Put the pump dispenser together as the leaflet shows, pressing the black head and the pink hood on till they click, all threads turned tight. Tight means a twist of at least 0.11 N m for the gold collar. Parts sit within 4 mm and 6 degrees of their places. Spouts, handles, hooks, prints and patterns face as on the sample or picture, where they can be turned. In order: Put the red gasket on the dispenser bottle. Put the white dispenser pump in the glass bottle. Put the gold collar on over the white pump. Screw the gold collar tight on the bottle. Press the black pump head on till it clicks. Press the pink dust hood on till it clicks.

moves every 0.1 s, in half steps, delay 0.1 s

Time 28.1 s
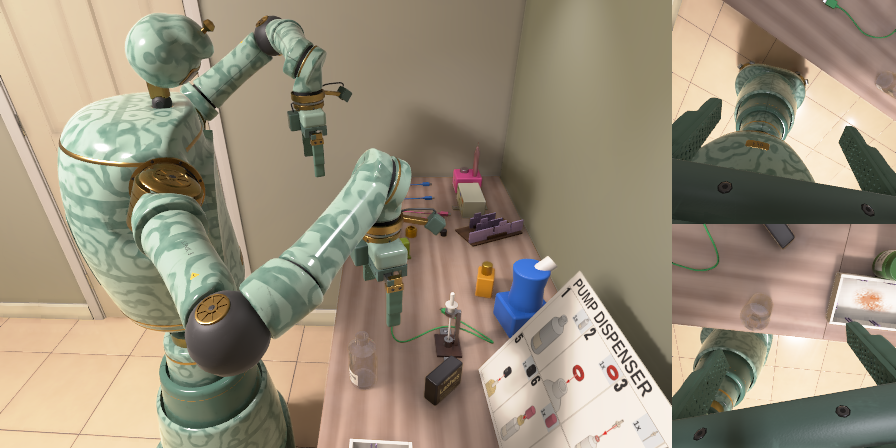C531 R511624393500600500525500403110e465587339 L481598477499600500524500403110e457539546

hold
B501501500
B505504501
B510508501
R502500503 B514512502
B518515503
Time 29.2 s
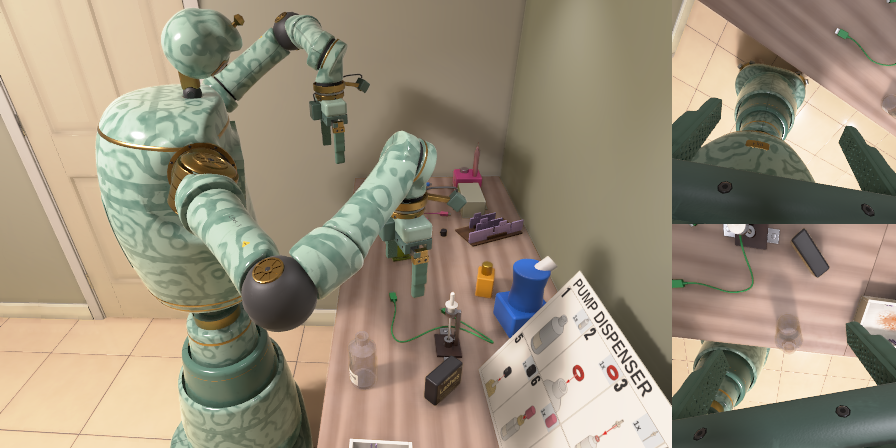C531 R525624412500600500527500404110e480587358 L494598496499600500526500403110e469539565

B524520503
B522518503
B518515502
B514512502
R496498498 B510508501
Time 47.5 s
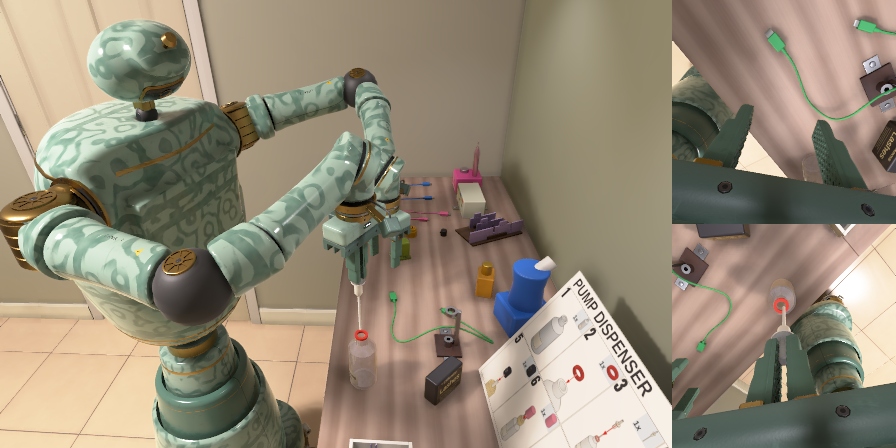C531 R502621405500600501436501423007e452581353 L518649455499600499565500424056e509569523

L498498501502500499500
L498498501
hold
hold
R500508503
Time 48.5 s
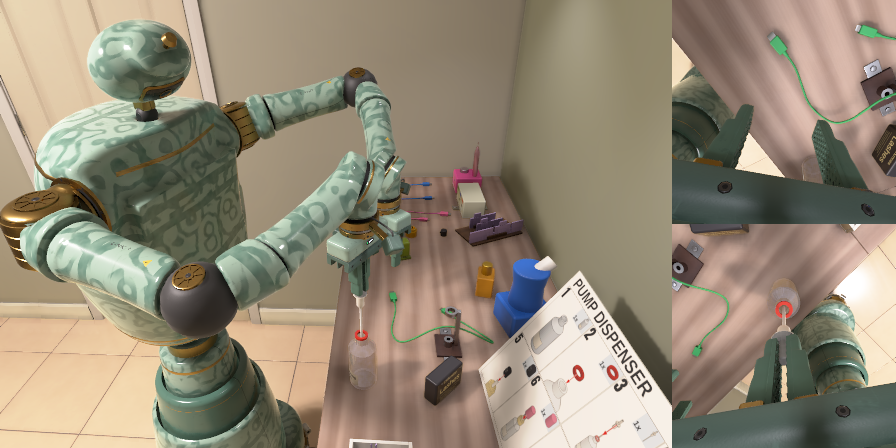C531 R502633406499600502436501423007e453590354 L518649455500600500565500424056e509568523

R499560498e495548504
R499550498e495538504
R498538501
R498522501
R498510501498500501500
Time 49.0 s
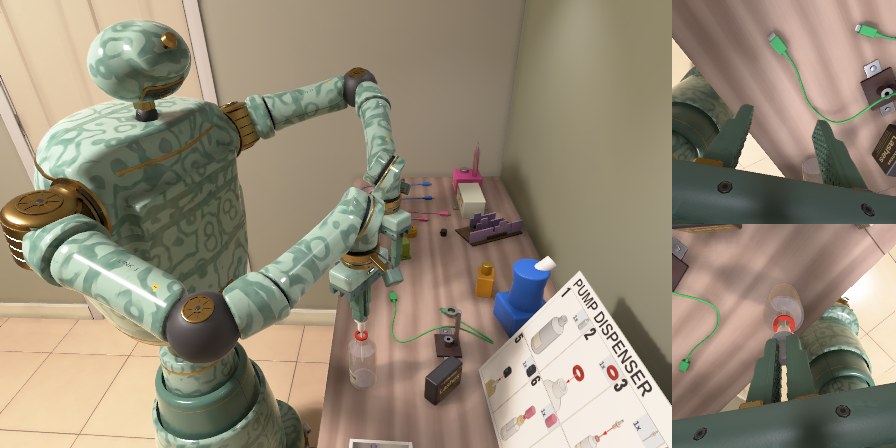C531 R502645406499600502436501423007e451599355 L518649455500600500565500424056e509568523

hold
R500498500
hold
R499500498
R500508500
R498516501499500498500
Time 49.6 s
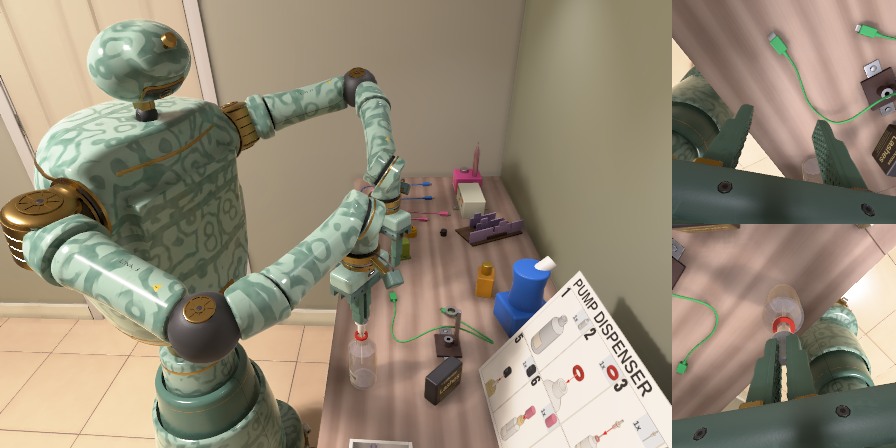C531 R502646406499600501436500423007e451600355 L518649455500600500565500424056e509568523

R498522501
R500524500
R500524500
R500522500
R498518501
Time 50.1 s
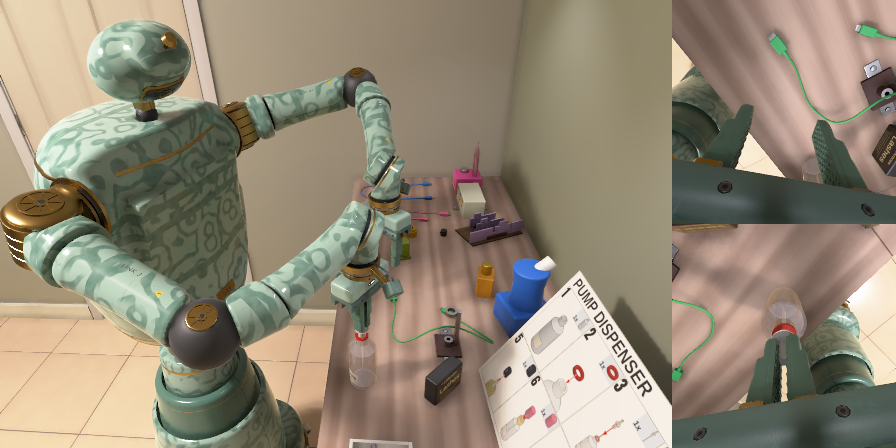C531 R503652406499600500436500423007e451603356 L518649455500600500565500424056e509568523

R498514501500500500523
hold
hold
hold
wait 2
R500484500 L502504513500498500500
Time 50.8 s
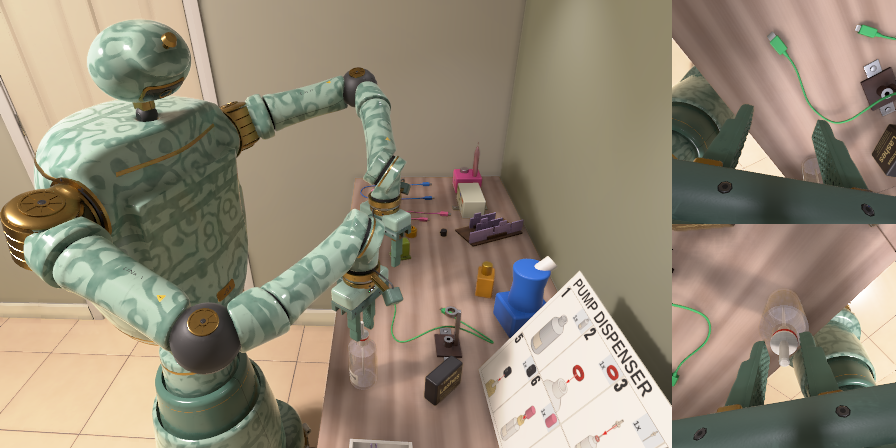C531 R503655406499600500436500423030e450605356 L518649455500600500565500424056e509568523

R497468500502498499503 L509510528500494500500
R494450499501496494500e499480486 L515518554500488500500
R492444499500492487506 L522524576500482500500
R487468500502484479500 L526526588499478498500
R482498499502480473504 L527528592500478500500
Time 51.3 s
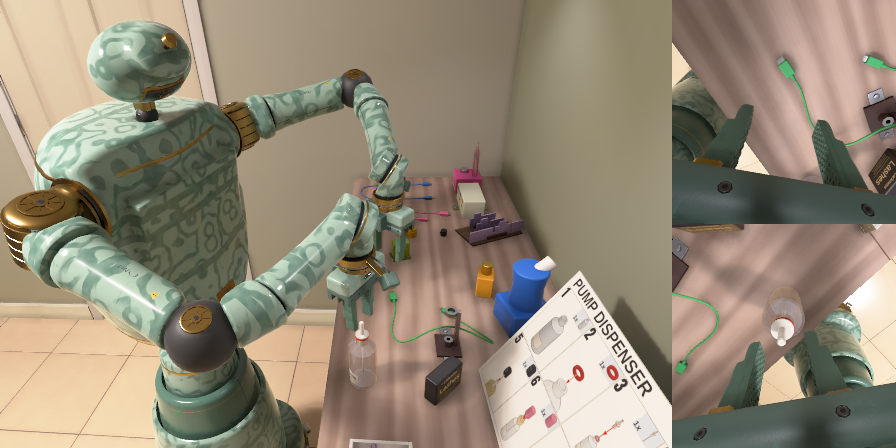C531 R502644406507600502440505420038e448602351 L523653469500600500573500431056e504573537

R478514497501478472500 L528528594500478500500
R479516496501478472505 L529528596502478499500
R480514497500478470500 L529528596502478499500
R482514496497480470505 L528528594500478500500
R483516498497480470500 L529530596500476500500
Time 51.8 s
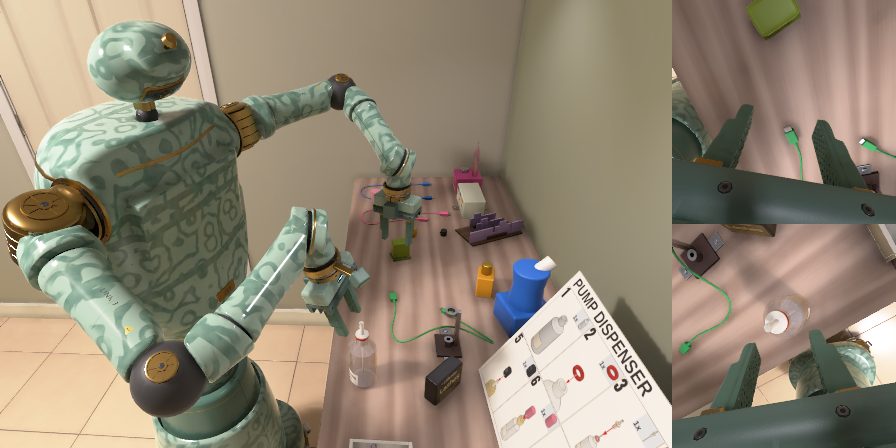C531 R496648405533594507461520410052e436614343 L531661495500600500586500448056e494579553

R486516498494480469505 L529530596502476499500
R486518498494480469500 L529528596502478499500
R488520497494482469505 L529526596500478500500
R490520497493482468500 L529532596500478500500
R492520499490482467504 L526536588502478499500
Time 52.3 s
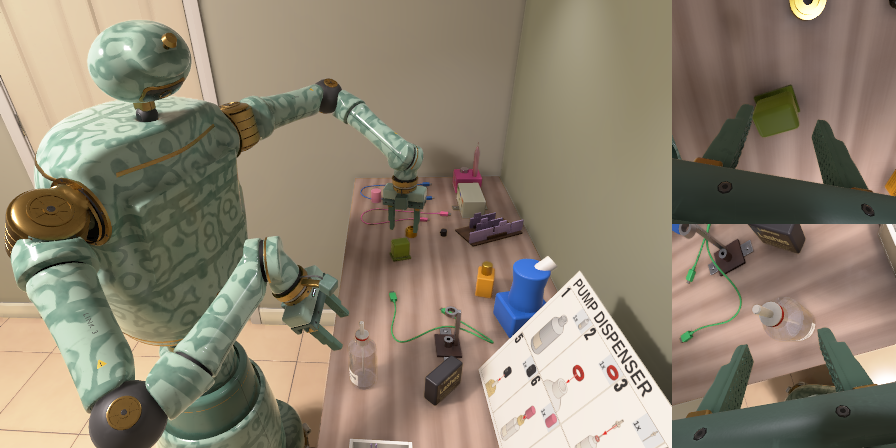C531 R493652405556582511483524404062e424624339 L538669519500600499594500466056e487582560

R494522499490484467500 L524534575502482499500
R496524498490484467505 L520530560502486499500
R498522497489486468500 L512522539502490499500
R499522498488486467505 L507514522502494499500
R497524500488488467500 L503506510500496500500
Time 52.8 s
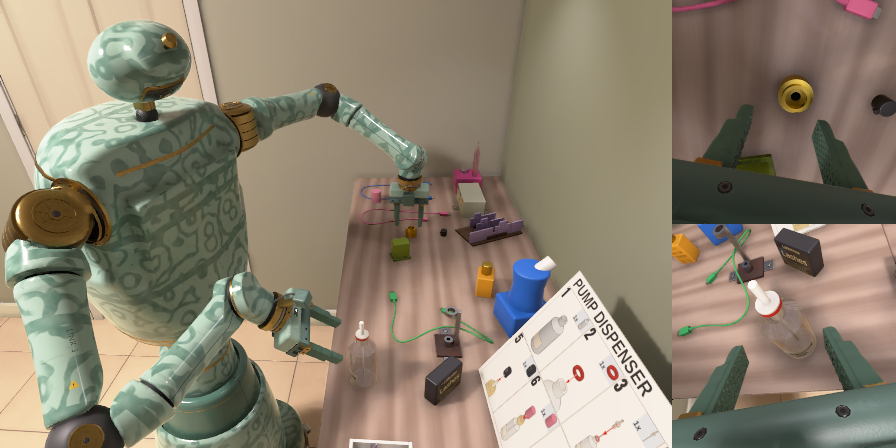C531 R491659404578561515506516401076e407632336 L544678538500600500598500482056e486586561

R497522500488488467503
R496518498488490471500
R497516500489494476500
R497510500492496483500
R497506500496496491500
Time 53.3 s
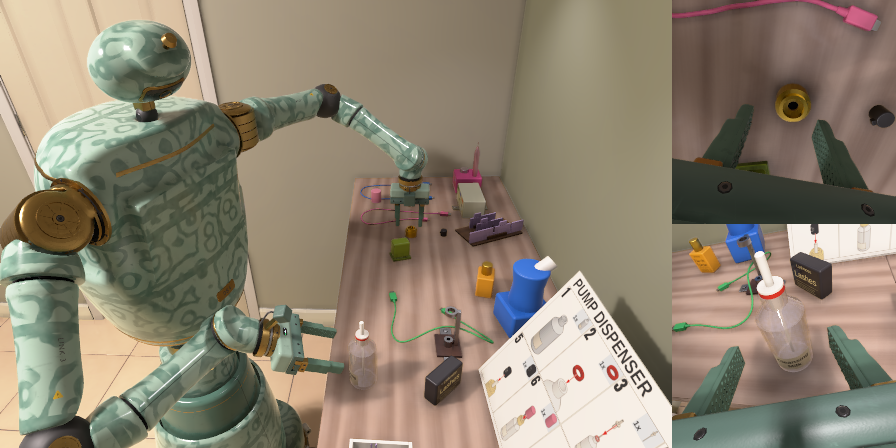C531 R491664404590541517517503402079e399635336 L545679539500600500599500483056e486586561

R499502498498498494500
hold
hold
hold
hold
L506510505
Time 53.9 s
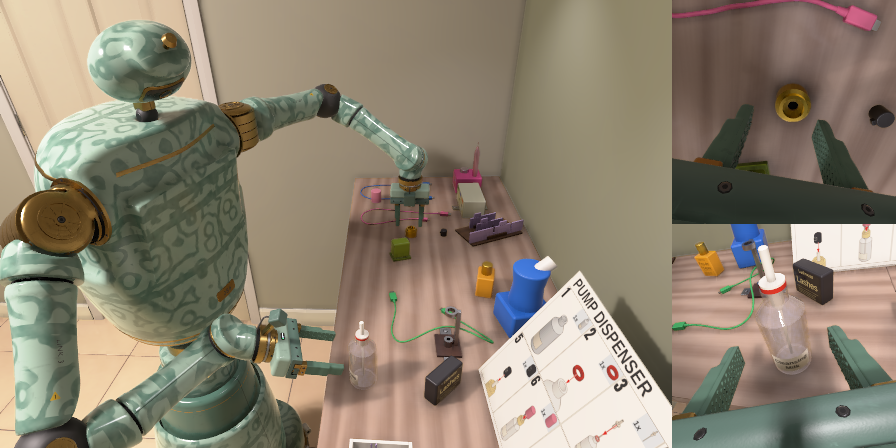C531 R491665404591537517519500402079e397636337 L545679539500600500599500483056e486586561

L512522509
L510532510
L506536505
L502530503
L500518500
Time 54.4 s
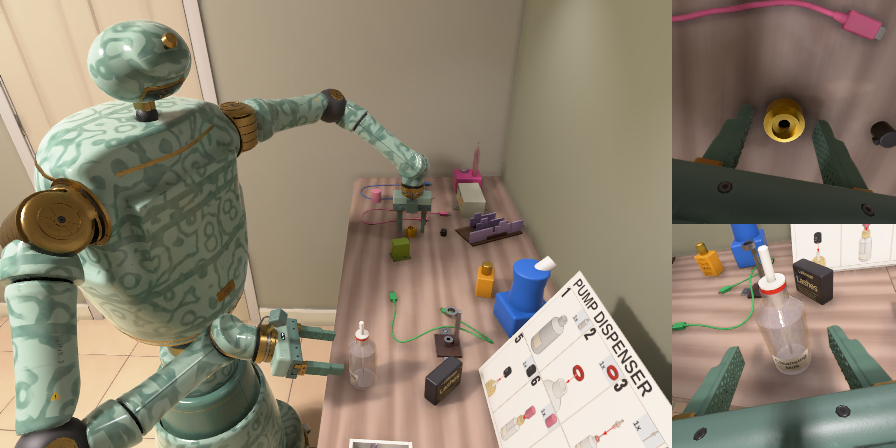C531 R491665404591537517519500402079e397636337 L547687541500600500599500483056e490589557

L500508500
L500502500
hold
L498498501499500498474
L498498501
hold
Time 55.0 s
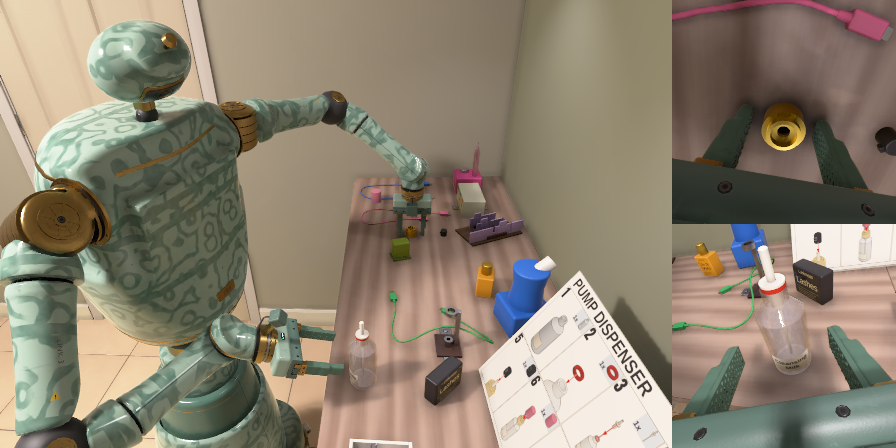C531 R491665404591537517519500402079e397636337 L547688541500600499599500483038e490589557

hold
hold
hold
R500500497500496500500 L499486498
R501500494500490500500 L499468496
R502498493500482500500 L493446480500504500500
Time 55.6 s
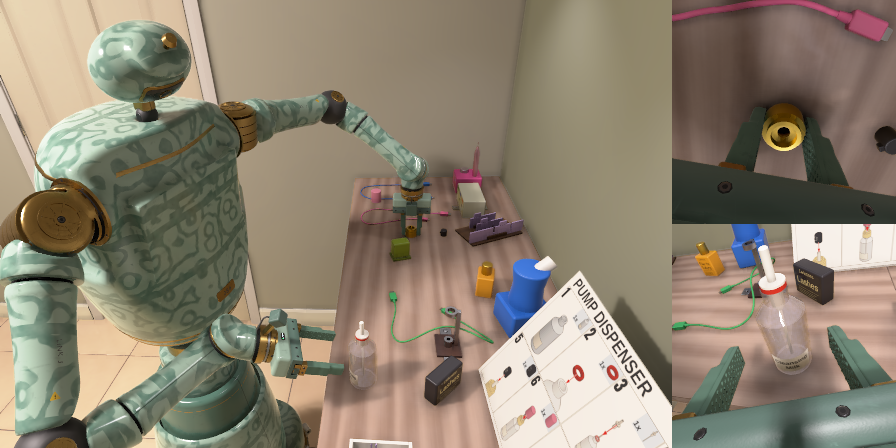C531 R491665404591537520521500402079e397634335 L547686540501600499599499483034e489588558

R503498490501478502500 L487430462500508500500
R500498493501482502500e506466475 L482424446501512502500
R499498496500490500500 L478424434501516502500
L476426428500516500500
R500500500500498500500 L473428428498516501500
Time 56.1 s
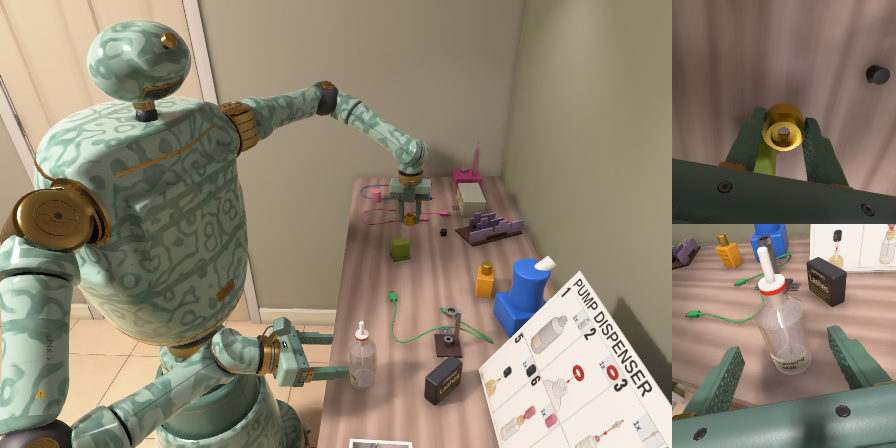C531 R491665402587537532534500406079e398628330 L543667527501600500596499473034e485583563

L473430428500516503500
L474432422501516502500e516474488
L472438416500516500500
L471444414498516501500
L470452413500518503500
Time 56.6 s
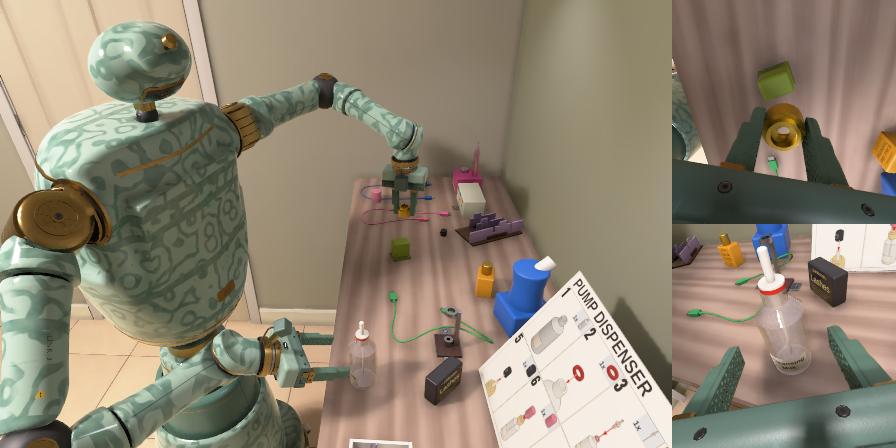C531 R491665402587537533535500406079e398628330 L535649506501600500591499459034e488577559

L469460408500518503500
L469470406498516501500
L468478401500518500500
L467486402500518500500
L467492402498516501500
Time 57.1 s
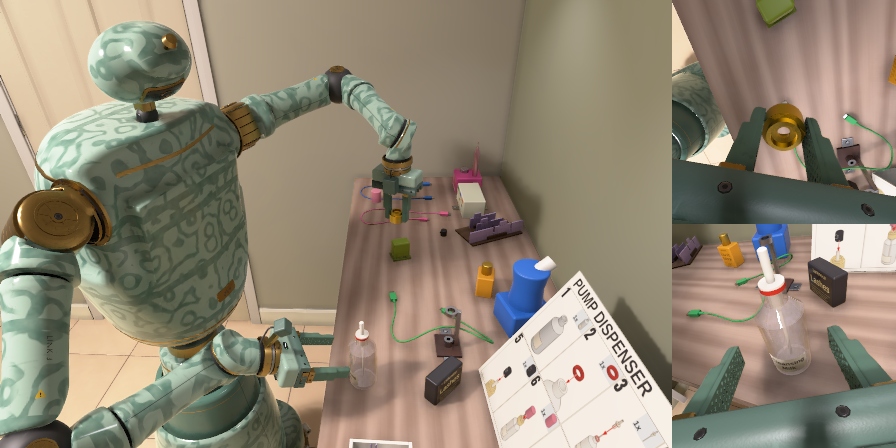C531 R491665402587537533535500406079e398628330 L527640480500600501583500444034e500570544

L467498402497514500500
L467502402497516500500
L467502400498516501500
L467502400500516500500
L467502402499516498500
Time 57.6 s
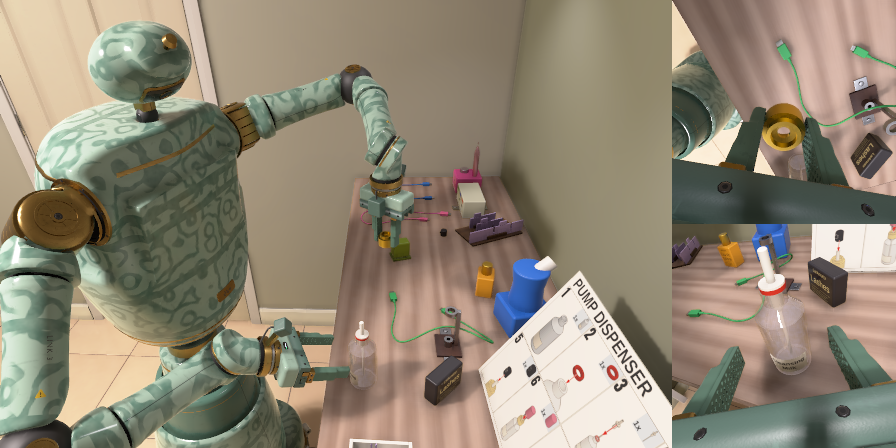C531 R491665402587537533535500406079e398628330 L518640453500600500574500432034e509567520

L467502402497516500500
L468504404498516501500
L468506401500516500500
L470506400499516498500
L468508404497514500500
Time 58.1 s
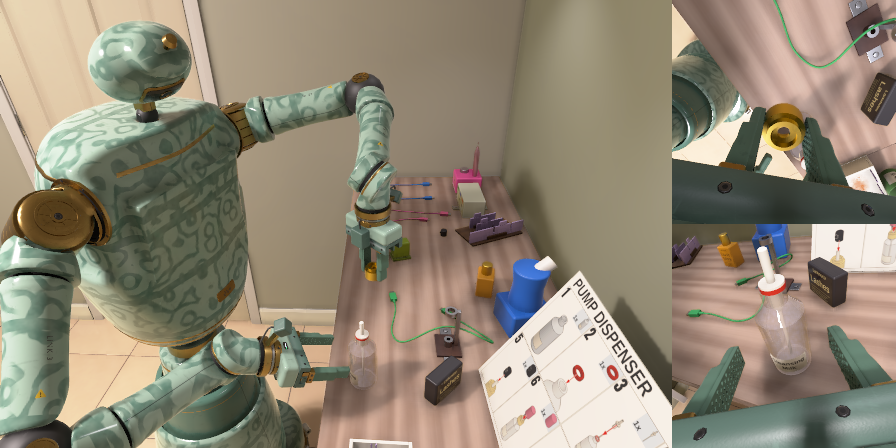C531 R491665402587537533535500406079e398628330 L508641426500600501562501422034e511567493

L473506418497512500500
L480504433497510500500
L486504455499508498500
L492502473
L496500488500502500500
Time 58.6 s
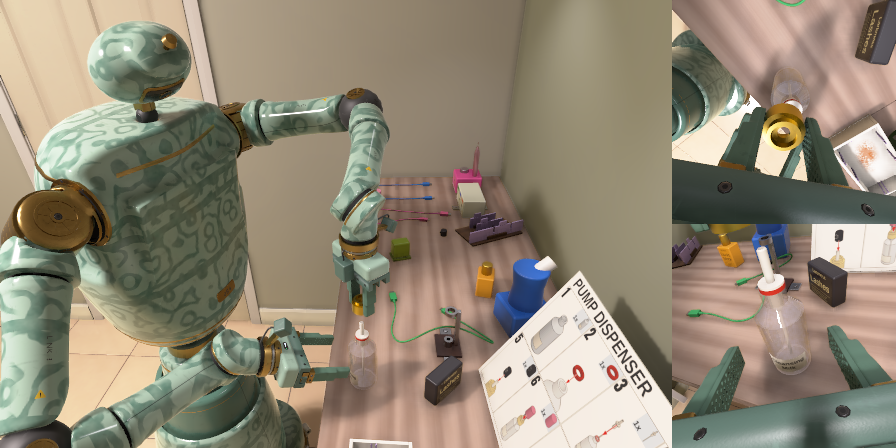C531 R491665402587537533535500406079e398628330 L502643407500600500554500416034e507570477

hold
L501498502
hold
hold
hold
R511504504 L499508496
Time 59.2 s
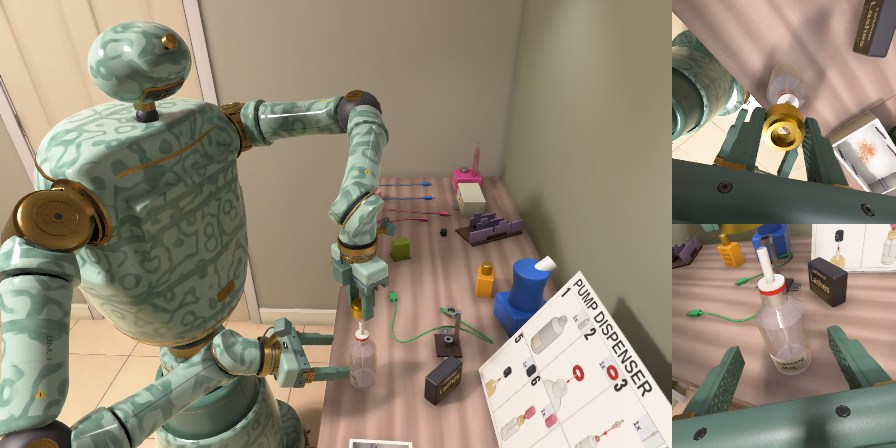C531 R491665402587537533535500406079e398628330 L502643406500600500554500416034e507570477

R524510509 L501518492501500502500
R538514514 L502526493
R543516518 L500528497
R538514517 L499526498
R528510511 L498526501
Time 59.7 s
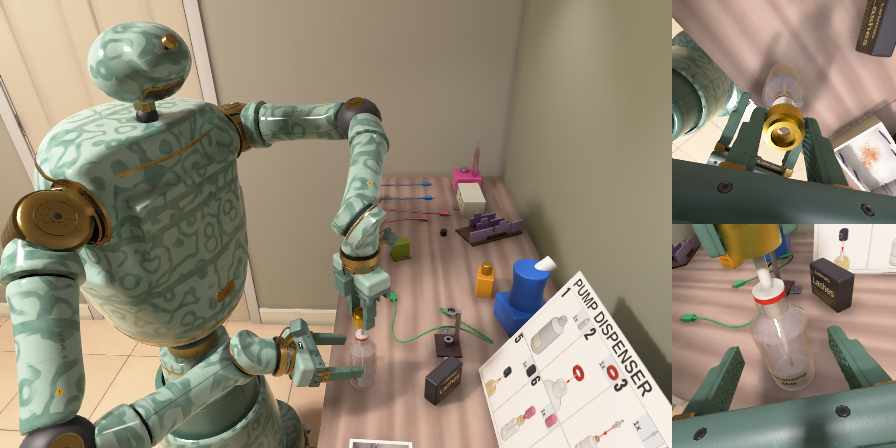C531 R500668406587537533535500406079e406631335 L502649405499600501554501416034e507574474

R522508509 L498526501
R515506506500500500473 L500524500
R508504504 L500520500
L498514501
L498512501
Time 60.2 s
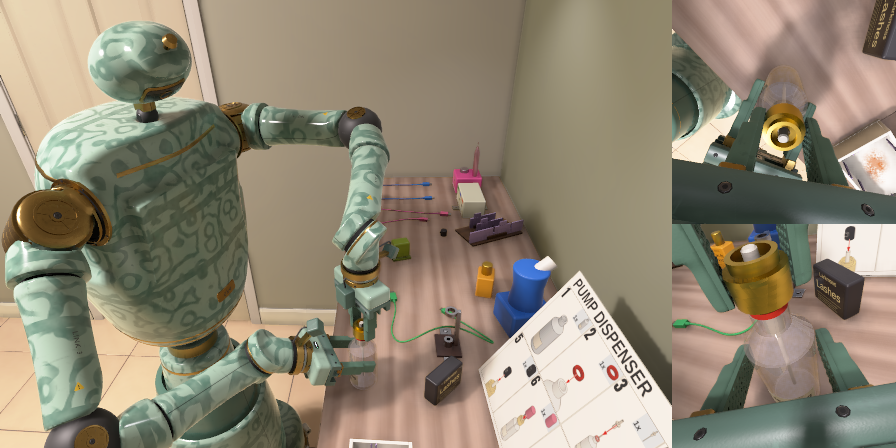C531 R505670407587537533535500406054e409632337 L502655405499600500554501416034e507578474

L500510500
R500500500500500500497 L499506498
L498502501
hold
hold
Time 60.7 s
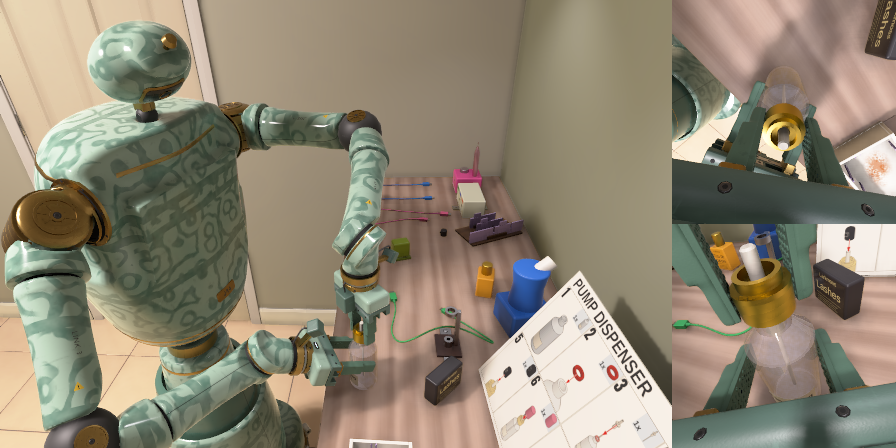C531 R505670407587537533535501406054e408633337 L502657405499600500554500416034e507579474

L498502501500544500500
L498502501500590500500
L498502501503604500500
L500502503503606500500
L500502503500606500500
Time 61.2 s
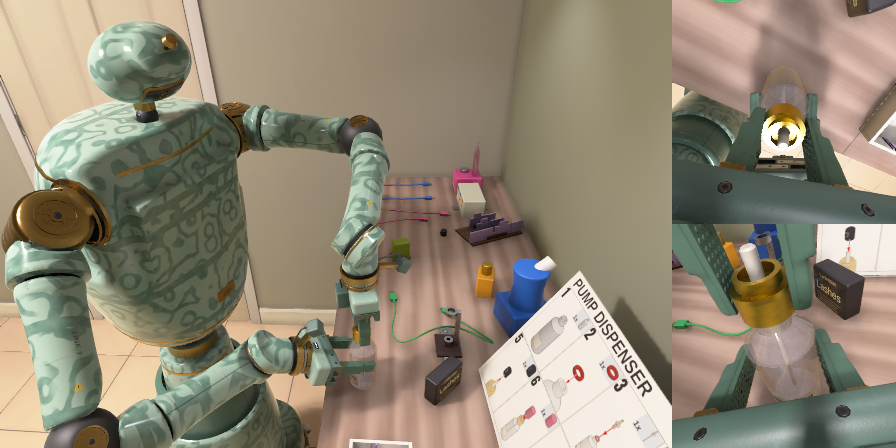C531 R505670407587537533535501406054e408633337 L502657404499600500494500400034e508585475

L500502503500606500500
L500502503503606500500
L501502502503606500500
L500502503502606499500
L500502503502606499500
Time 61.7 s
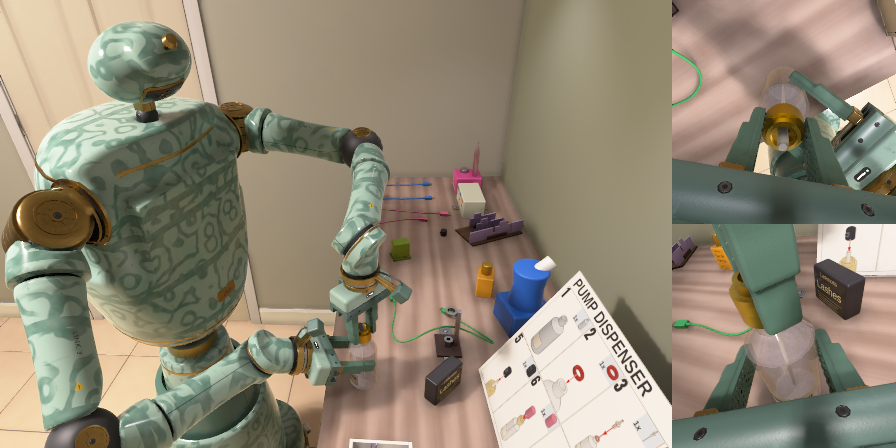C531 R505670407587537533535501406054e409633337 L502657404499600500412499452034e508592477

L500502503502606499500
L501502502502608499500
L502502503502606499500
L502502503502606499500
L502502503502606499500
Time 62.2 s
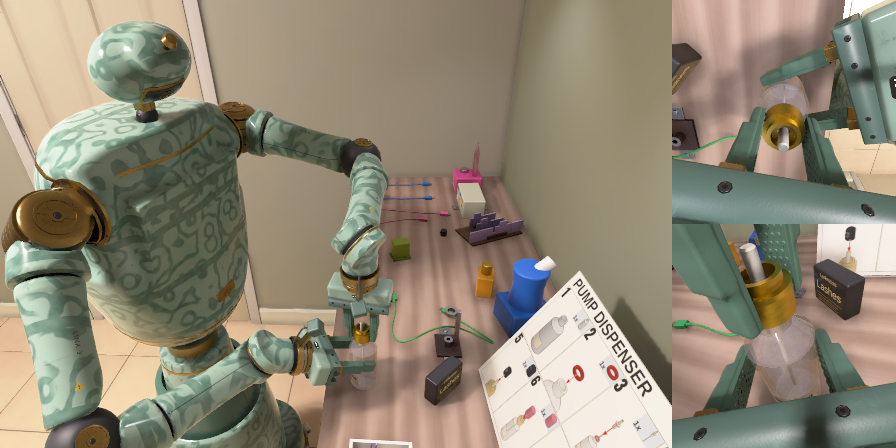C531 R505670407587537533535501406054e409633337 L502657404499600500412499548034e507598477

L502502503502608499500
L502502503502606499500
L502502503502606499500e490528500
L501502502502606499500
L501502502502606499500
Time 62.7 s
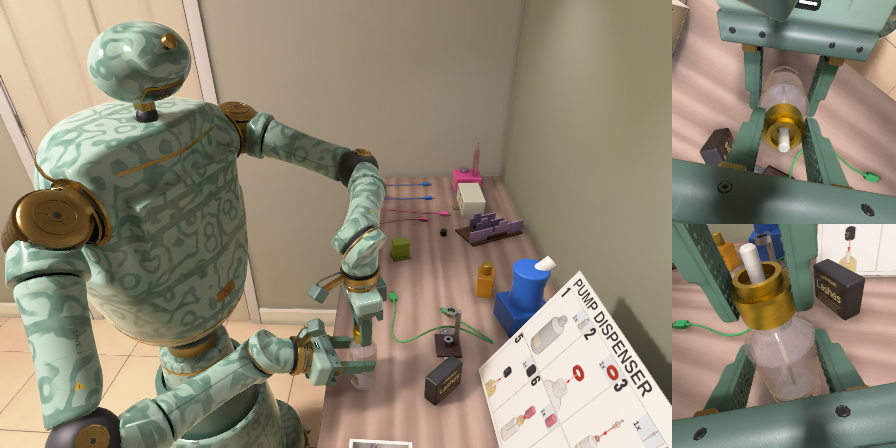C531 R505670407587537533535501406054e409632337 L502657404499600500494500600034e505605477

L501502502502606499500
L501502502500604500500
L501502502500606500500
L501502502502606499500
L501502502500606500500e489526496
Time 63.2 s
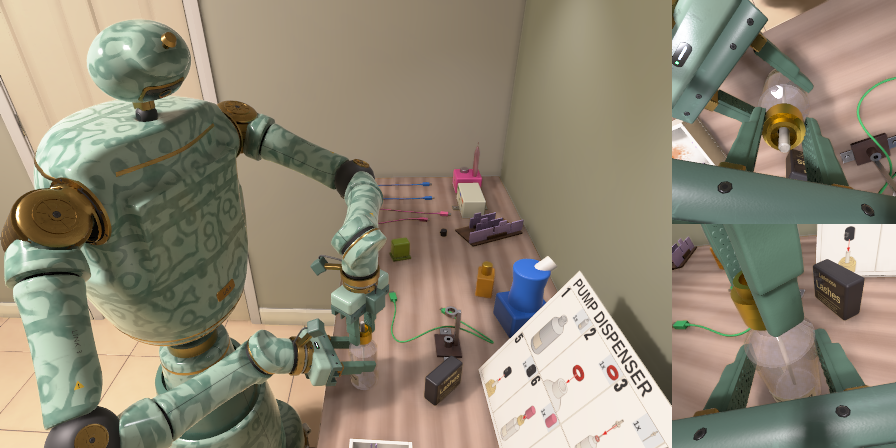C531 R505670407587537533535501406054e408632337 L502658405499600500581501559034e503610477

L501502502500608500500
L501502502500606500500
L501502502502598499514
L500502500502562499500
L500500500
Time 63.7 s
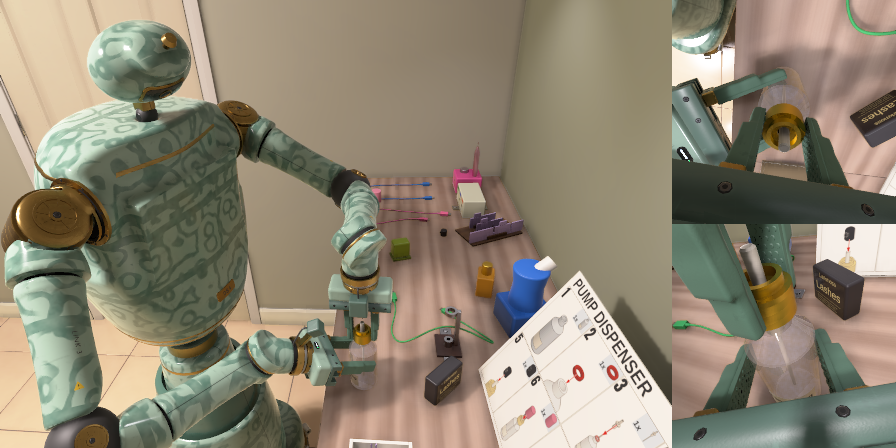C531 R505670407587537533535501406054e408633337 L502658405499600500595501469049e500615476

hold
L500498500500492500500
L500500500500454500500
L498498501500414500500
L498498501500396500500e508486504
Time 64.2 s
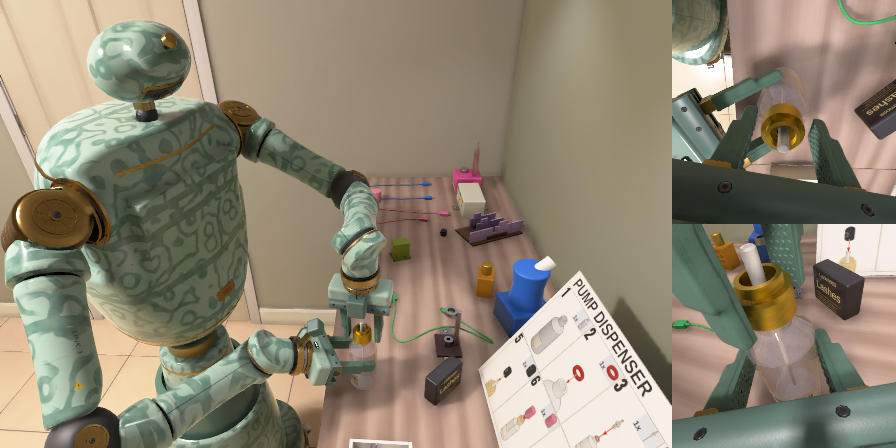C531 R505670407587537533535501406054e409632337 L502658405499600501599501489048e501613476

L500498500500392500500
L500500500500392500500
L500500500499390498500
L498500501499392498500
L498498501500392500500
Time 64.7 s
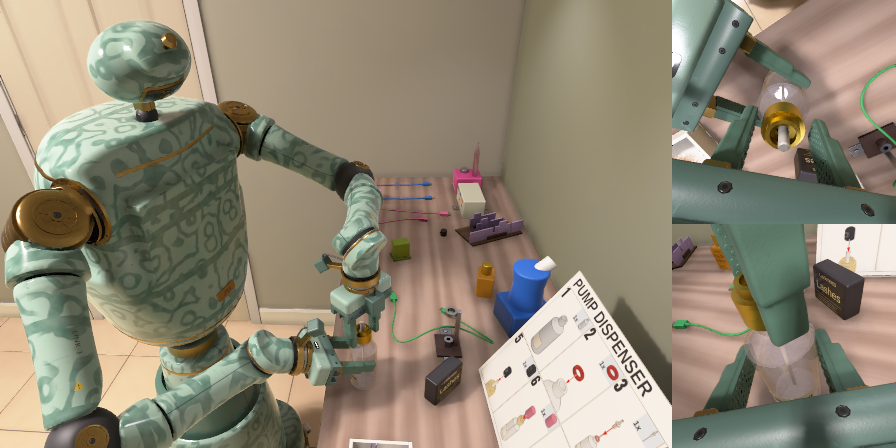C531 R505670407587537533535501406054e409632337 L502658405499600501568500573048e503609477

L498498501500392500500
L500498500500392500500
L500498500500392500500
L500500500500390500500
L500500500500392500500e504484499
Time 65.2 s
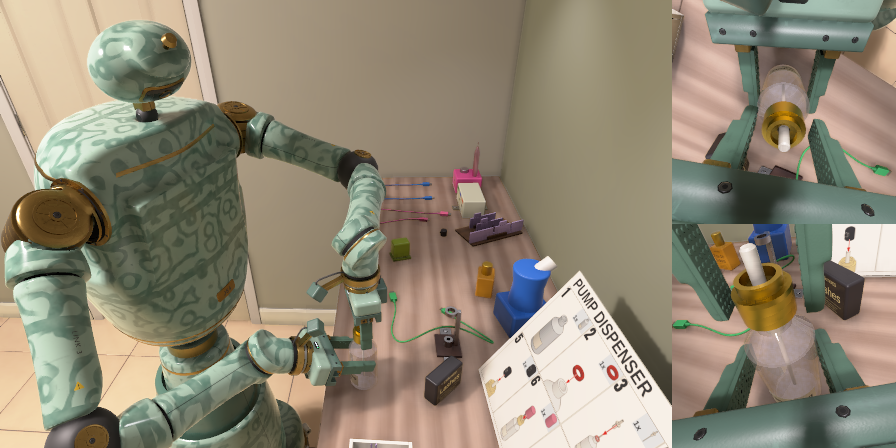C531 R505670407587537533535501406054e409632337 L502658405499600501472499596048e506602477

L498498501500394500500
L498498501500392500500
L498498501500392500500
L500498500500392500500
L500500500500390500500
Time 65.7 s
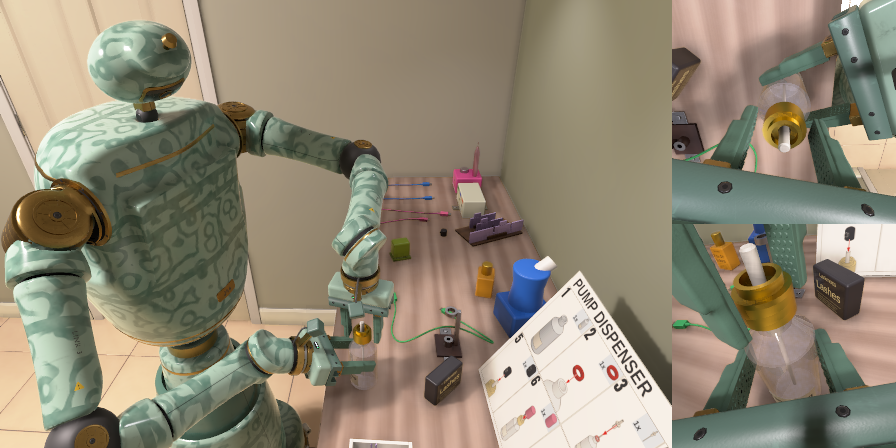C531 R505670407587537533535501406054e409633337 L502658405499600501401499516048e507595477

L498500501500390500500
L498498501500392500500
L500498500500392500500
L500500500500392500500
L499498498500392500500
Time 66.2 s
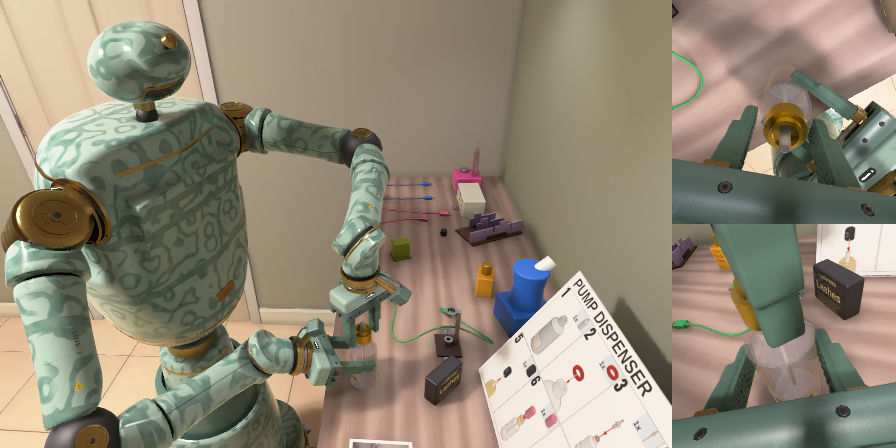C531 R505670407587537533535501406054e409633337 L502658405499600501429500429048e508589476

L497498500500392500500
L498498501500392500500
L500498500500392500500
L500498500500392500500
L498500501500400500500
